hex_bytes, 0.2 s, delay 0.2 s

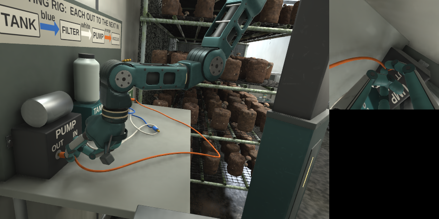R -201 284 460, -67 74 8, -73 -67 9, 18, tips 0 30 106, 10 6 151, -9 5 150. Base. Camera 333, 3 28 96, 100 -9 0

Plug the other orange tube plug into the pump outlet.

822877856800800800D39800800800800800800800800800800800800
